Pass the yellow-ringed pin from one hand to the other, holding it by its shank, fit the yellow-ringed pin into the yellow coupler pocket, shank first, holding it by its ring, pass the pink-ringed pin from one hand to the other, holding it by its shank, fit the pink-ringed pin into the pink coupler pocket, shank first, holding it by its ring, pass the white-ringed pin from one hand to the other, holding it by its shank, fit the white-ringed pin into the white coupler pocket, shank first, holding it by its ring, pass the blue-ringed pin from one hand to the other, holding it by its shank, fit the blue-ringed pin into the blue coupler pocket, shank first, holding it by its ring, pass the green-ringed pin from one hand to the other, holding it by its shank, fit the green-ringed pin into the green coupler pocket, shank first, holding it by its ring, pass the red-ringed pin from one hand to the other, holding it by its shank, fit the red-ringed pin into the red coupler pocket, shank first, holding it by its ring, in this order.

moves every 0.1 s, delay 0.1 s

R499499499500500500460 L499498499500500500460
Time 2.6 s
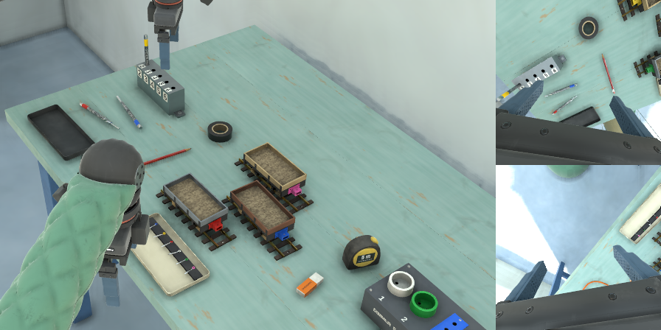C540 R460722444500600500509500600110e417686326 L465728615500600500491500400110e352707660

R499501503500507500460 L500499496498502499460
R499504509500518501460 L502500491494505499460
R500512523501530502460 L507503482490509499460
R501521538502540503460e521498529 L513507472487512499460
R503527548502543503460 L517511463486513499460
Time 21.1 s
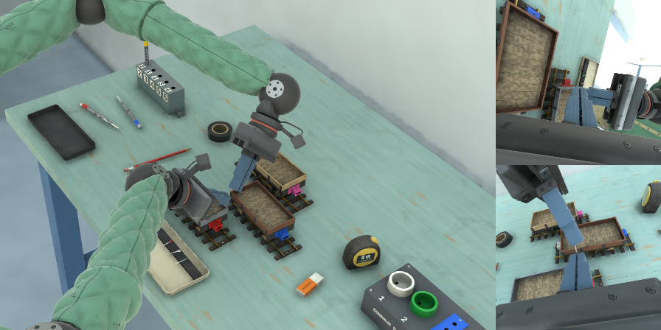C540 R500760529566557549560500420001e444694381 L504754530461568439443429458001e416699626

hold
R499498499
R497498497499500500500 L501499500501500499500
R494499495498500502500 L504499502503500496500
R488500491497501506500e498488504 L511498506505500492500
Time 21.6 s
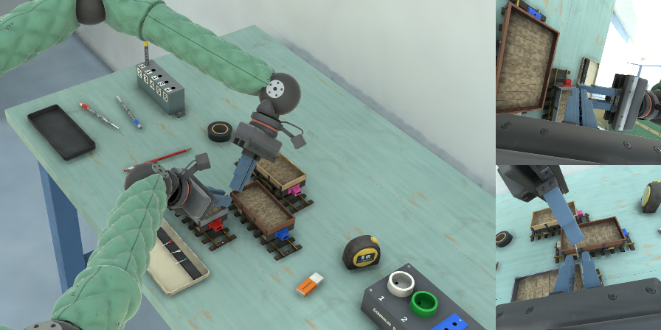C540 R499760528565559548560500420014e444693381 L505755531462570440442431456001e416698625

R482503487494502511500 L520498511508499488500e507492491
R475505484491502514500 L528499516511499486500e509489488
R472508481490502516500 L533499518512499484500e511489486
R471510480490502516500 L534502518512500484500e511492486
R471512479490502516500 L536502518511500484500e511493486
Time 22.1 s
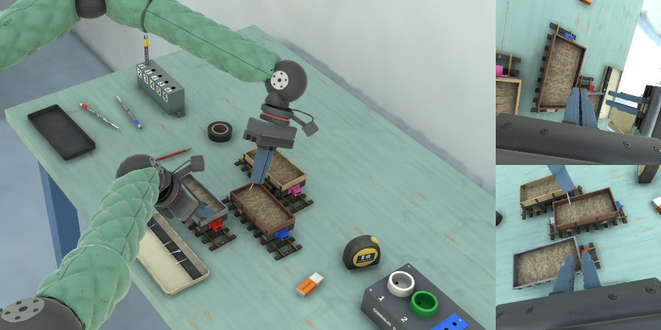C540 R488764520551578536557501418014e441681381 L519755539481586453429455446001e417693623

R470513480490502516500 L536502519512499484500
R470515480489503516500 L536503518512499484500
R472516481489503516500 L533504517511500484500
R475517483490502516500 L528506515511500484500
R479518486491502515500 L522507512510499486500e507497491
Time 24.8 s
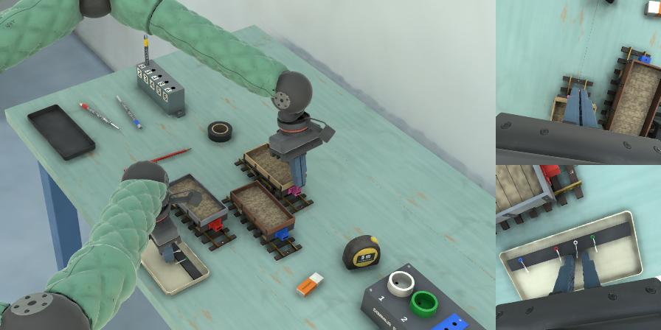C540 R471782507515599509551500414014e442684385 L540768551516597479421500439001e420691619

L499504500e507504493
L498503500
L498503499
L499504499
L499505499
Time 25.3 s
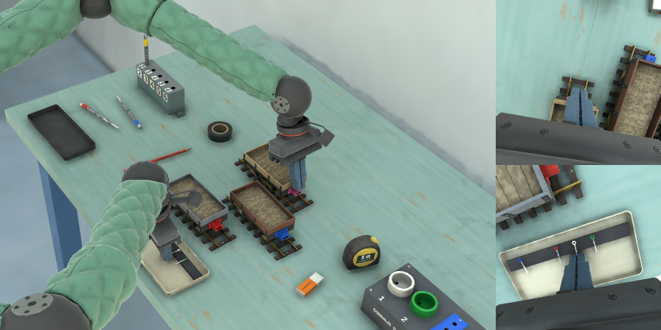C540 R471782507515599509551500414001e442684385 L540771551516597479421500439001e420691619

L499504500
hold
hold
L498499499500500500513
hold
hold
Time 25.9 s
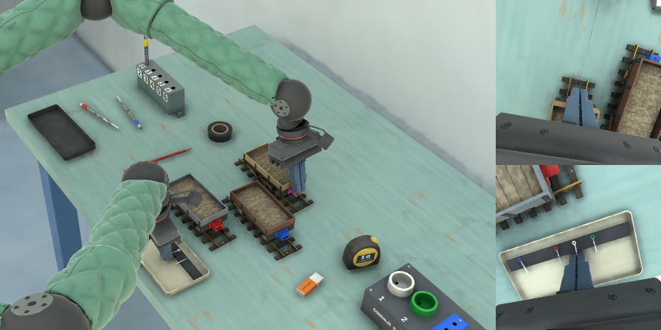C540 R471782507515599509551500414001e442685385 L540772551516596479421500439004e421692619

L499499500
R499496500 L499497500
R499485500 L500489499
R499472500 L499479498500500501500
R500468500502500496500e496487497 L494476496497500504500
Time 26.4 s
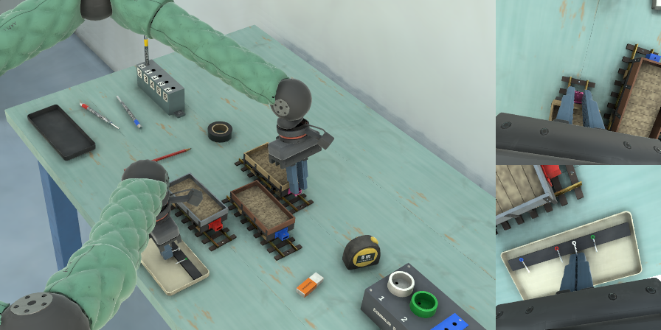C540 R471778507515599508551500414001e442682384 L541771551516597479421499439014e420691619

R502473502505499493500e496489497 L489479495494500508500
R510479508507499489500 L481481493491501512500
R518482513509498486500 L475481490490501515500e505506496
R524484519510498483500 L469480487489501516500e503504498
R527487520510498483500 L466481486490501515500e502506500
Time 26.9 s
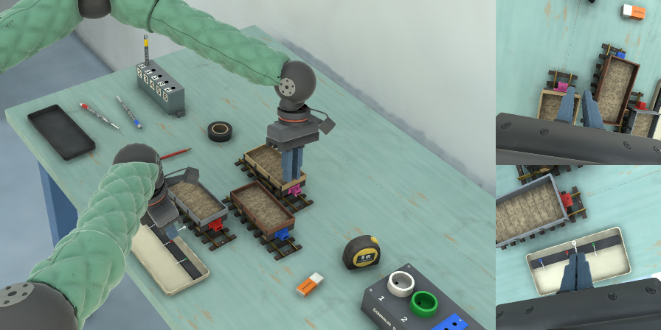C540 R476767512531593520553501415001e439676382 L533761547498594466422477441014e419691620

R529490522510498483500 L464482486490501515500e501510502
R529492523510498484500 L464483486489501515500e501510502
R529493523511498483500 L464485485489501516500e501511502
R529493522511498483500 L465488485489501516500e501512502
R526493519510498484500 L468492486490501515500e502512501
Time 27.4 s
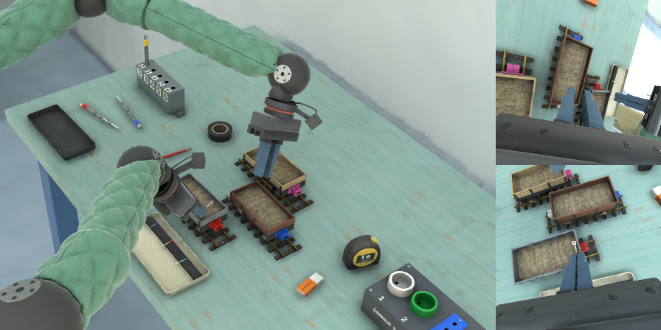C540 R491762524554575537556500417001e441681385 L515753540474582449431447450014e416694625

R522493516509499485500 L472495488491501513500
R515493511508499488500 L481498491493501510500
R508495506505499492500 L488501494495501507500
R504496502503499495500 L494500496
L496498498499500502500
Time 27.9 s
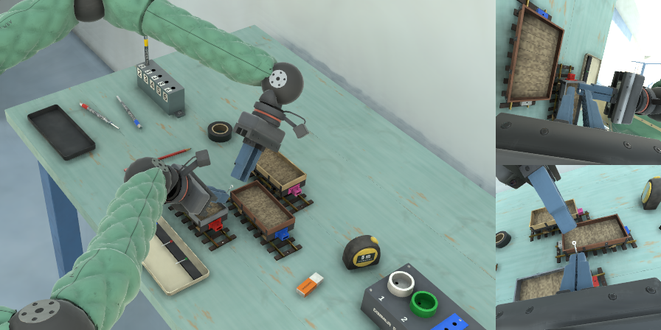C540 R500760531566558547558500418001e444690385 L506752535460569440442430459014e415698626

hold
hold
L496502498
R499498499 L493505496
L493505496
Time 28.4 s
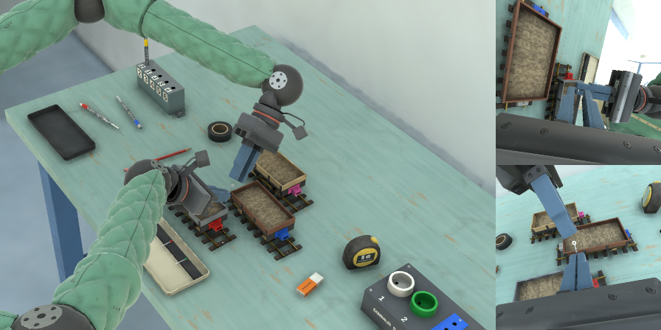C540 R500760531567557548558500419001e444691385 L504753535459568439443429459014e415699627

L495503497
L497501497
hold
hold
L498498499500500499486
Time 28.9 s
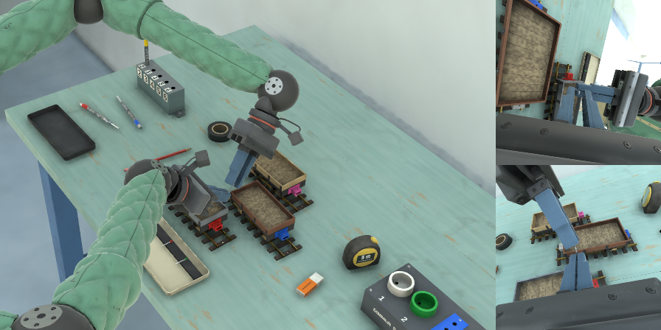C540 R500760531567557548558500419001e444691385 L503755533459568439443429459014e414699627

hold
hold
hold
hold
hold
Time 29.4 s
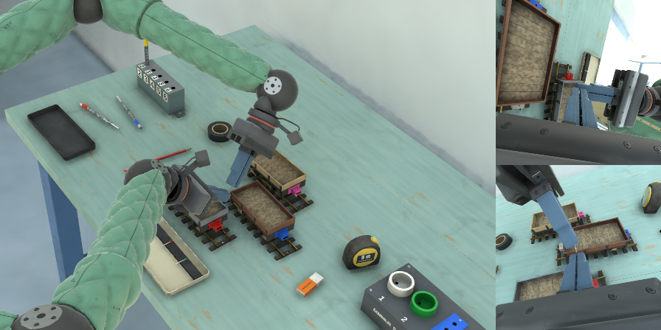C540 R500760531567557548558500419001e444691385 L503755533460569439442430459001e414699627

R498498499500500500513
hold
hold
hold
R497499498499500501500 L500499500501500499500
R493499496498500503500 L502499502503500496500
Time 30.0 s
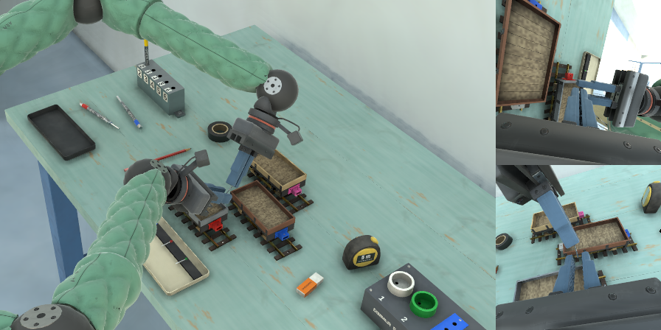C540 R500760531567558547558500419014e444690385 L503755534460569440442430459001e414699627

R484500494496499506500e498487505 L503498506505500492500
R474502493492498510500e496478509 L504498510508500488500
R464505494489498514500e495473513 L504499514510500485500
R459508494488498516500e496478516 L504500516511500484500
R456510495488498517500e497483515 L505501518511500484500
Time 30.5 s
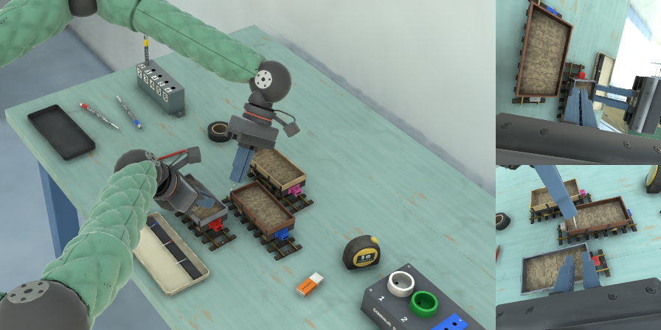C540 R486762528553575539560499420014e441678388 L505755540476584451429450450001e409695630

R457511495488498516500e499490516 L504503517511500484500e492492504
R456513496488497516500e501496517 L504504517511501484500
R457514496488497516500e503502517 L503504516511501484500
R460515497489498516500e505507518 L502505514511500484500
R465517498489498516500 L501506513510500484500
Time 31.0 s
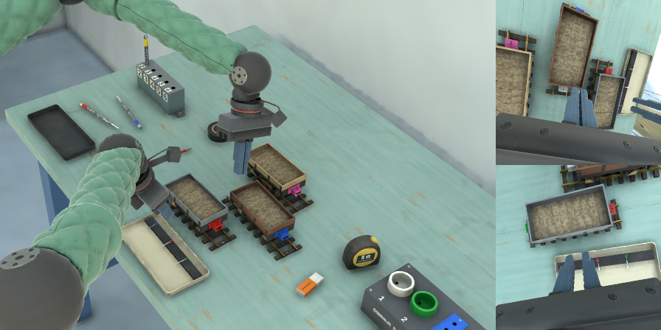C540 R466770525529593523564499423014e440673394 L507758548500595468419481444001e402691635

R473516498490498514500 L501506509509500487500
R484513499492498511500 L500506504507500490500
R492511499495499507500 L500506500504500494500
R497510499 L499506500502500497500
R498507499 L499505500
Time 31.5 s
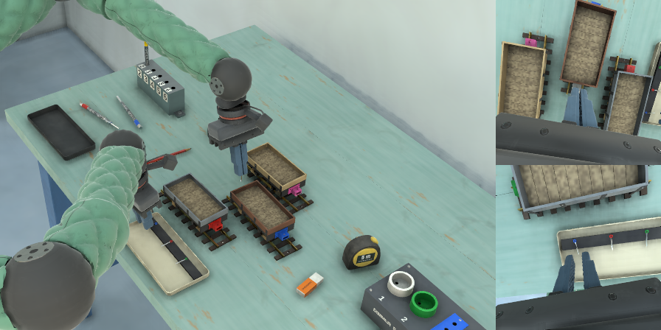C540 R458777525513598512566500424014e442678400 L508762551515597479418500443001e399691637

L498502499
hold
L498498499
hold
L499500500
R499500499 L499502499
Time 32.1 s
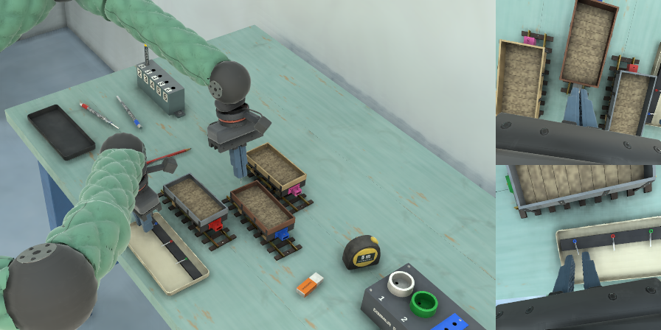C540 R458778525513598512566500424014e443679400 L508763551515597479418500443001e399692637

R499502499 L498503499
R499503499 L498503499
R499503499 L499504500
R499503500 L499504499
R499503500 L499503499
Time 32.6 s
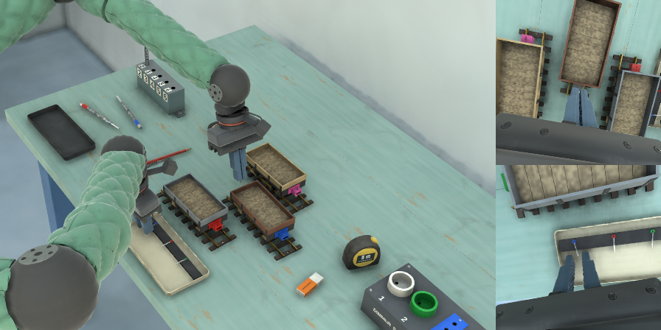C540 R458780525513598512566500424014e443680400 L508766551515597479418500443001e399693638

R499502499 L499502499
R499501499 L499502499
R499500499 L498502499
R499500500 L498502499
L499504500
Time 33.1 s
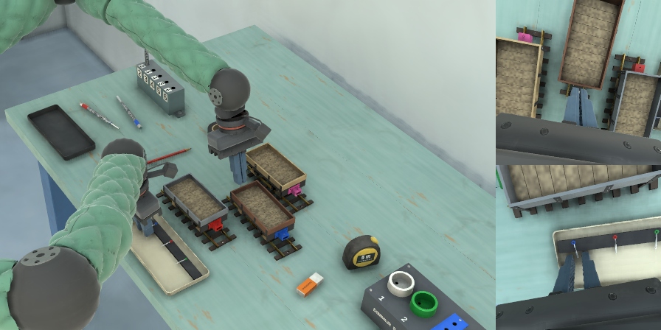C540 R458781525513598512566500424014e443681400 L508768551515597479418500443001e399694638

R499499499500500500486 L499504500e507500495
L499504499501500500500
R499498499 L499503499
L499504499501500501500
L499504499501500501500
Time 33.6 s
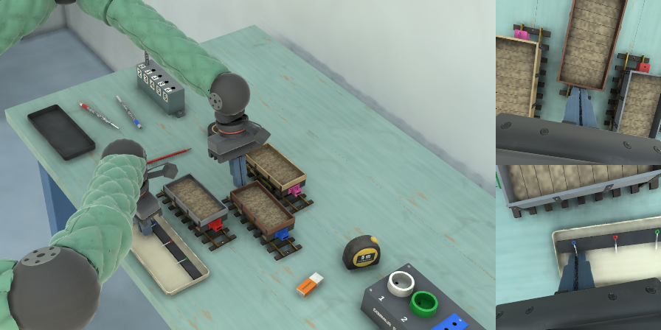C540 R458782525513598512566500424001e443681400 L508771551514597480418500443001e400693637

L499504499
L498503499501500500500
hold
hold
L499498499
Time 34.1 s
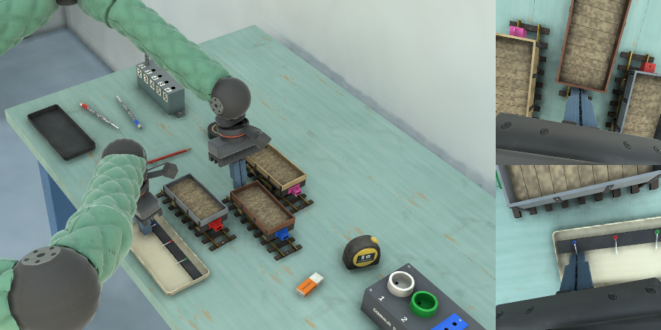C540 R458782525513598512566500424001e443681400 L508773551513597481418500443001e401694637

hold
hold
hold
L499498499500500500513
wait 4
R499495499500500499500 L498490500
R499490499502500498500 L498481500
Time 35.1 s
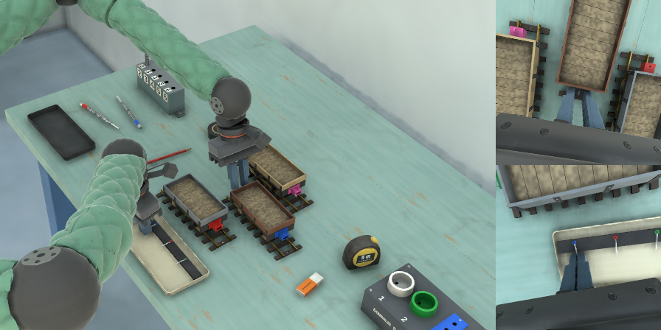C540 R458781525513598512566500424001e443681400 L508773551513597481418500443014e401694637

R502483500505501494500 L497477498497500503500
R507480499508502490500 L495481495494500508500
R514478499509502487500 L492482491492499512500
R518480499510502486500 L490481487491499514500e513499490
R521481500510502486500 L487480483490500515500e513499490
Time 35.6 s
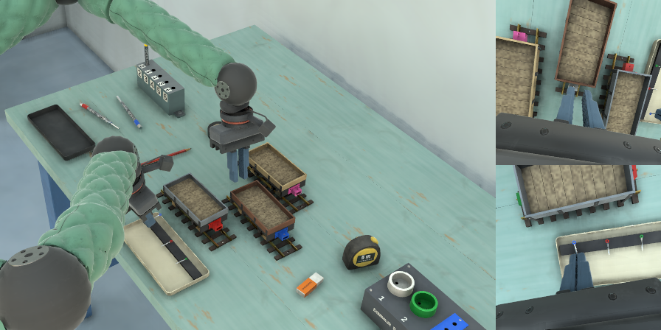C540 R462773525528594522564499423001e441675394 L506763549502596472419485443014e402693636

R523482499511502486500 L486479480489500515500e513501490
R525483499511502485500 L484481478489500515500
R525485500510502486500e502510491 L484482478489500515500
R525485501510502486500e503513492 L484484478489500515500
R525486501511502486500e504517491 L483486478489499516500
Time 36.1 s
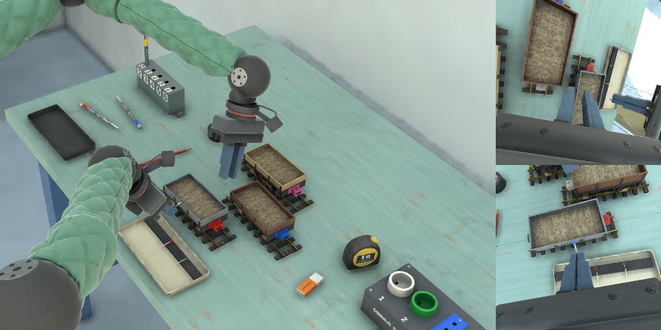C540 R475765525550578537561499420001e440675387 L499754539478586454427454449014e406693633

R521488501510502486500 L483490480490499515500
R519488502510502487500 L484492482490500514500
R512491502508502490500 L488498487492500511500
R507493502506501493500 L492500492494500508500
R502495501503500495500 L495500496
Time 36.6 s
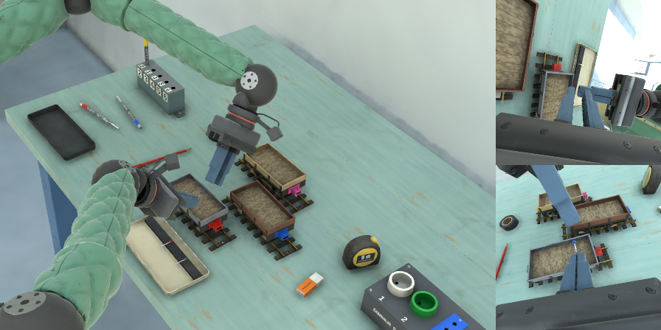C540 R485760527565560546558500418001e442684382 L493752530461570441441431458014e408698632

hold
R499498499
hold
hold
L497501498
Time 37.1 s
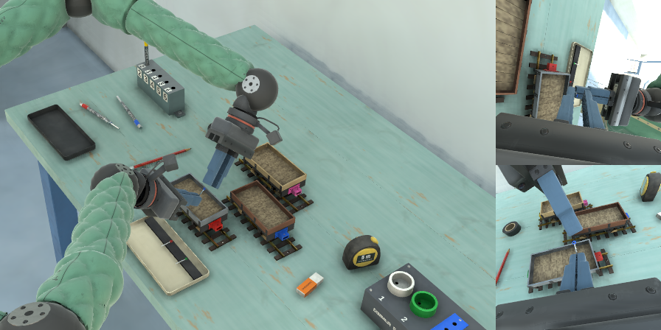C540 R485760527567557548558500419001e442686382 L492752530459568440442429459014e408698632

L494503497
L493504497
L494503497
L496502497
hold
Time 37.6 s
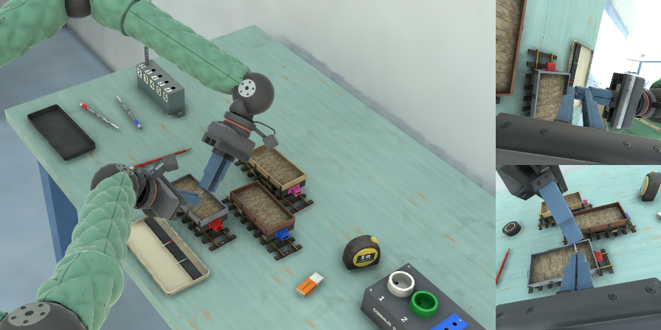C540 R485760527567557548558500419001e442686382 L490754528459568439442429459014e408699633

hold
L499498500500499500486
Le505500496
hold
hold
hold
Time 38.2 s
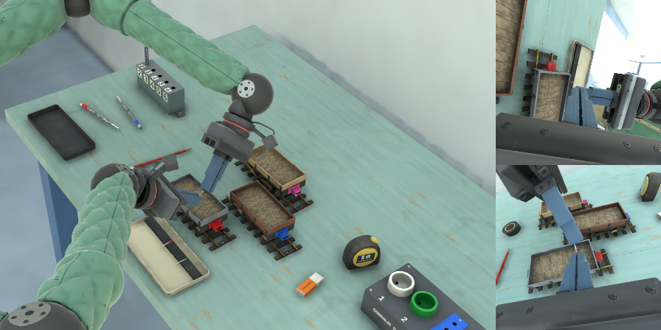C540 R486760527567557548558500419001e442685382 L490754529460568439443429459001e408698633

hold
R499498499500500500513
hold
hold
hold
R497499498500500501500 L500498499501500499500
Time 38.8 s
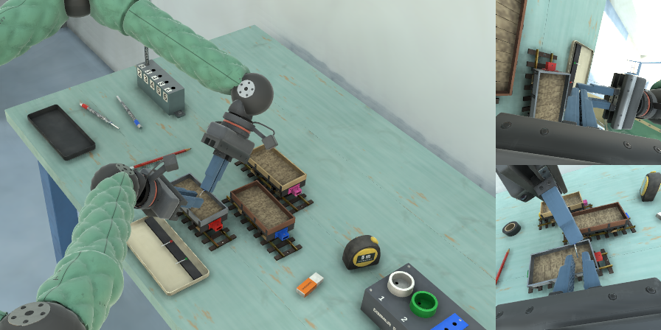C540 R486760527567557548558500419014e442685382 L490754529460568439443429459001e408698633

R495499496499500502500 L504498500502500497500
R492500492496500505500e498490503 L511499498505500493500
R490502486493500509500e494478504 L521499495508500489500
R488505481491500513500e492474503 L531499490510500485500e521487478
R488507477490500515500e492476501 L537500488511501484500e524486474
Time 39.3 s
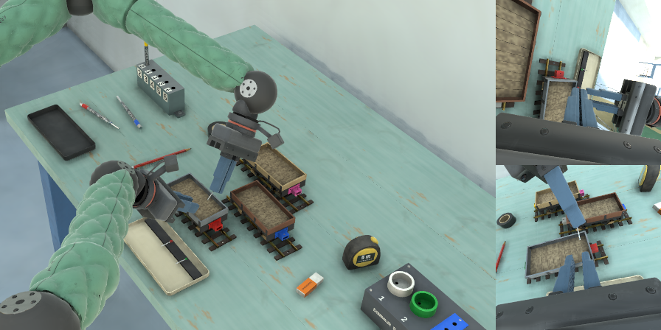C540 R482761522560568542558500419014e439677381 L498755527470579447434442452001e411694629

R489509475490500516500e494481501 L540501486511501484500e526486470
R490511474489500516500e495487500 L541502485511500483500e526487470
R490513474489500515500e498495500 L541503484511500483500e525488469
R491514475490500515500e501502500 L539504485511500483500e524490469
R491515476490500516500e503507500 L538504485511500483500e523490468
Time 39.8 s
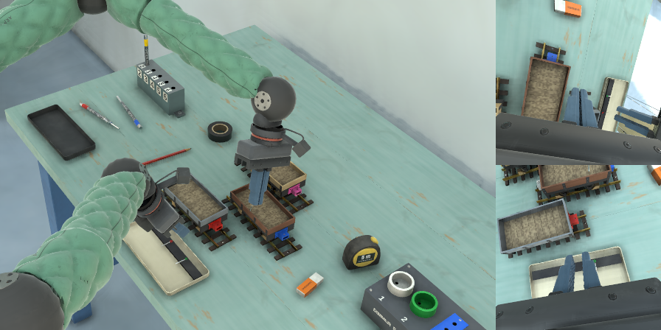C540 R478768509539588527558500419014e436669379 L519757521493593464421473445001e422686616

R492517478490500516500 L534505486510500484500e520492471
R493517482490500515500 L528506489509500485500e517494475
R495515487491500512500 L517506493507500488500
R497512493493500509500 L507506496505500492500
R498508496496500506500 L501506499
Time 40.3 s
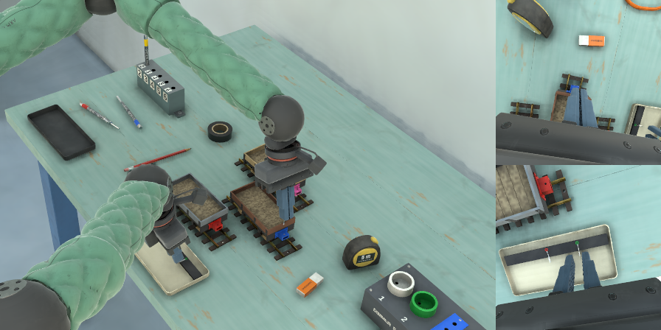C540 R476777501517598512558500419014e438673381 L532761516514597478418498443001e427682607

R498504498498500503500 L500506499501500498500
hold
R499499499
hold
hold
L498499500
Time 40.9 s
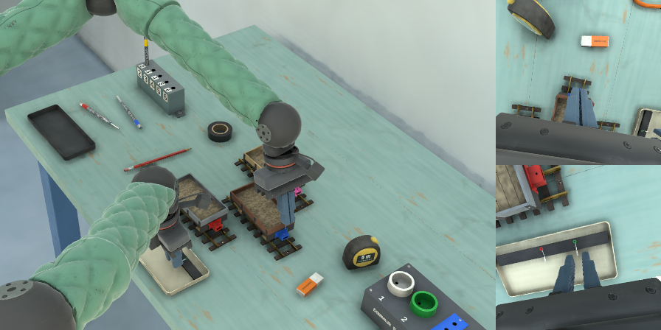C540 R475778501514598510558500419014e439675382 L532763516515596479418500443001e427682607

R499500500 L498502500
R499501499 L498504500
R500503499 L499504499
R500503499500501500500 L499504499
R499503500 L499504499
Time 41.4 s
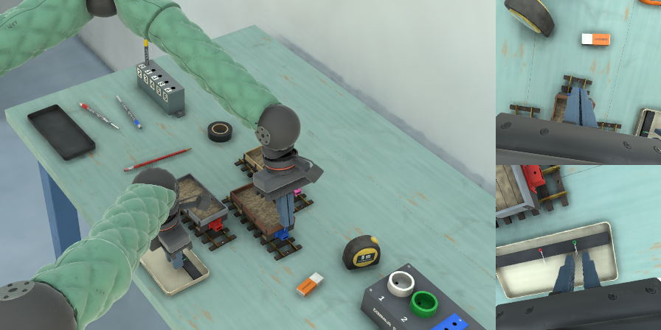C540 R476780501514598510558500418014e439676382 L532765516515596479418500443001e428683607

R498503500 L499504499
R498502500 L499502499
R499502499 L499501499
L498501500
R499500499 L498502500
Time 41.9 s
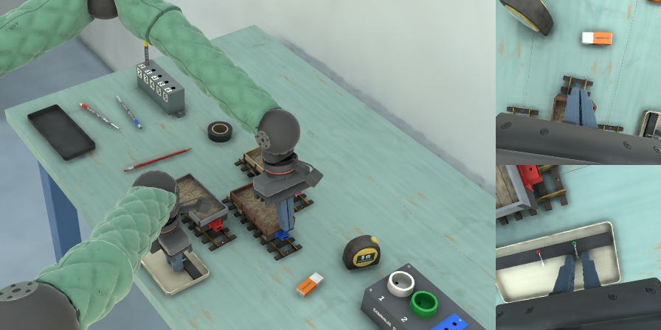C540 R476781501514599510558500418014e440677382 L532767516515596479418500443001e428684608

L499503499e506503493
R499499500500500500486 L499504499e507504492
L499504499
L499504499
L499504499
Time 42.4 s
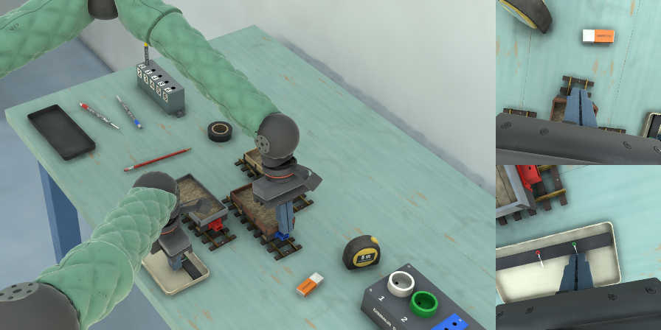C540 R476782501514599510558500418001e440677383 L532770516515597479418500443001e428685607

L499504499
L499504499
L499503499
hold
L498499500
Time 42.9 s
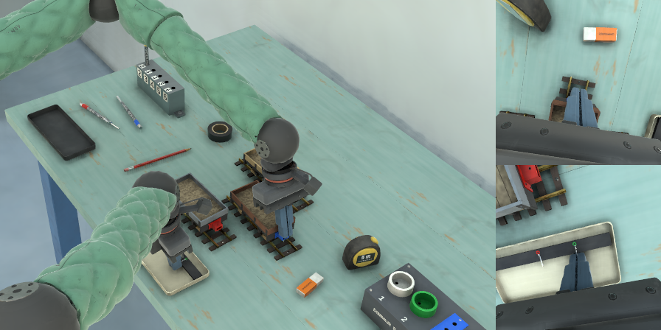C540 R476782501514599510558500418001e440677383 L532772516515596478418500443001e429686607

hold
hold
R498498499 L499498499
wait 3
L499498499500500500513
hold
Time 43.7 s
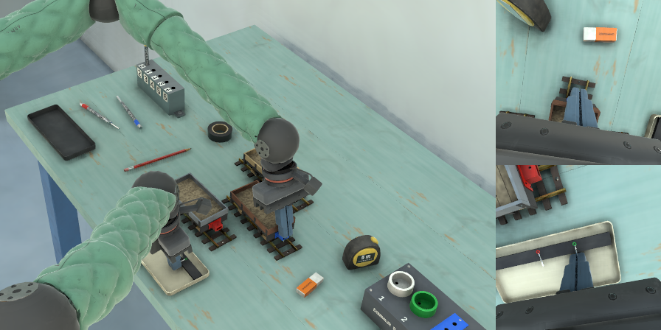C540 R476782501514599510558500418001e440677383 L532772516515596478418500443001e429686607

hold
hold
R499497500 L498496500
R499489500 L498488499
R500480500501500498500 L498479499499500501500
R502477502504500494500 L496478501497499505500
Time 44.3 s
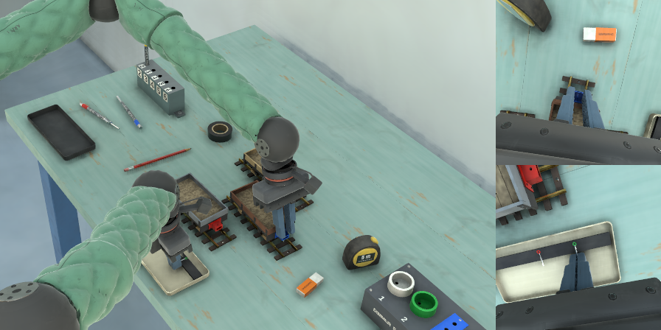C540 R476779501514599510558500418001e439675382 L532770516515596478418500443014e428685607

R504478505507500490500 L491481504494499509500
R509480510509499488500 L485482508492499513500e499512506
R515481515510499486500 L479481512490499515500e496511510
R518483520511499485500 L475480513489500515500e493511513
R519484522511499484500 L472481514489500515500
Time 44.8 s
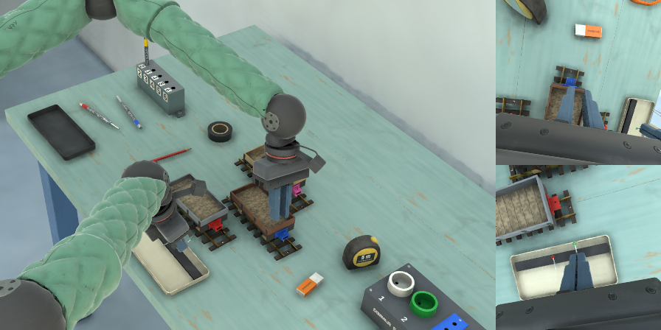C540 R481769506532592523558500419001e437670379 L525761520498594466421477443014e424688614

R520485523511499484500e504506508 L471482514489499516500
R521487522511499484500 L470484514490499516500
R522488522511499484500 L470485514490499516500
R520489521511499485500 L470487512490499515500e493515512
R518489519510500485500 L472492509490500515500e495514509
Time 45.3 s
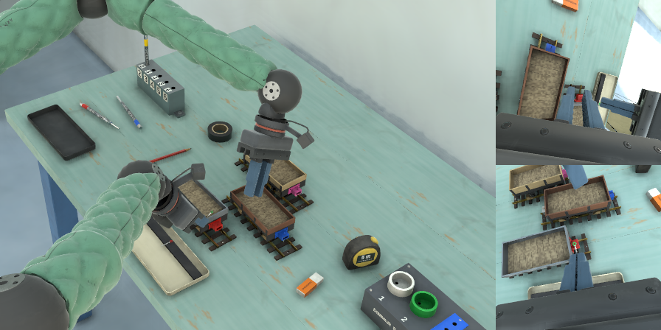C540 R491763519554574540560500420001e439675381 L511753527475582448432447449014e417694624

R515490515509500487500 L476495506491500514500
R510492509507500490500 L483498501493500511500
R506493504505499493500 L490500499495499507500
R501496501503500496500e503510500
R499497500e503507504 L497499499
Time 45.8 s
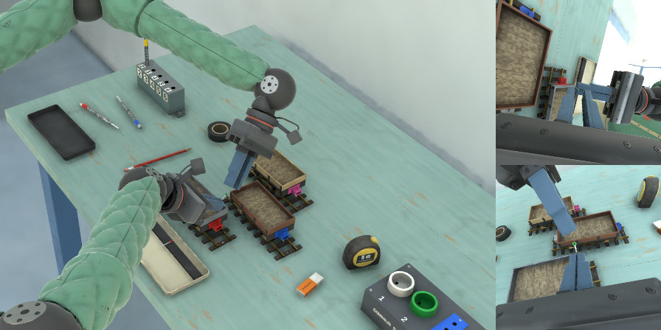C540 R498760525565558549561500420001e441684380 L502752529462568438444429457014e414698627

R498498500e502504503
hold
hold
hold
R499499499
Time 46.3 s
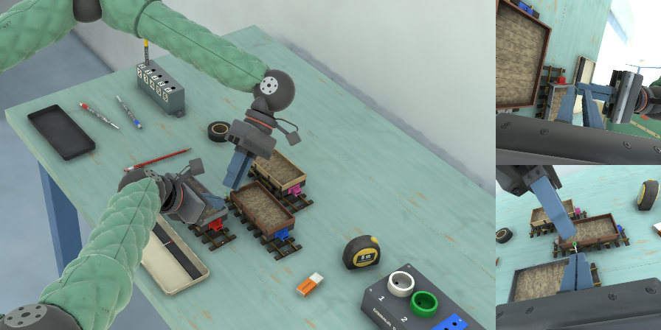C540 R497760525565557549560500420001e442684380 L502752529462568438444429457014e414698627

L499498498
R499499499
hold
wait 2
L496501498500501500500
L494504496
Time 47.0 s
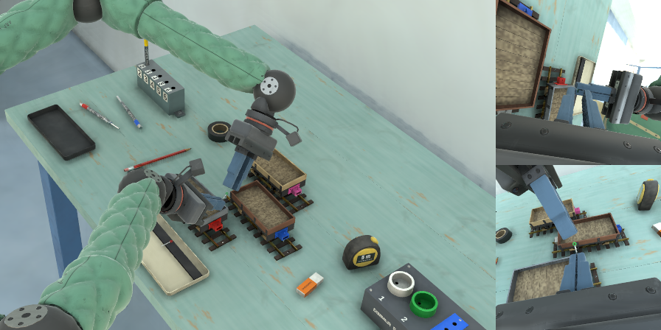C540 R497760525565557549560500420001e442684380 L502752529461568438444429457014e414698627

L493506495
L495504496
hold
L498499499
L498498499500500500486
hold
